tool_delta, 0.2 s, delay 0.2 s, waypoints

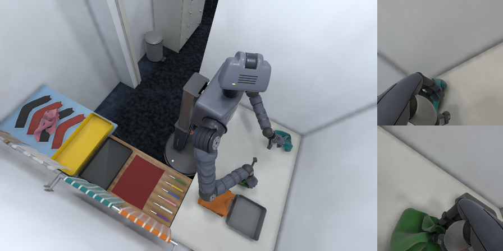R 571 1215 90, -4 100 3, 80 5 -60, 3, tips 14 32 124, 22 50 126, 3 50 127, -13 48 122, -27 49 109. L 828 1198 351, 25 97 -6, -94 26 21, 28, tips 15 -25 125, 21 -69 125, 4 -68 125, -12 -68 122, -27 -71 109. Base. Camera 2085, 11 92 38, 99 -12 0

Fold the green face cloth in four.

R499500501501501504497t509547474i496473485m502484491r500499500l500500500 L499500500500500500499t500501500i500500500m500500500r499500500l499500500 B500500500
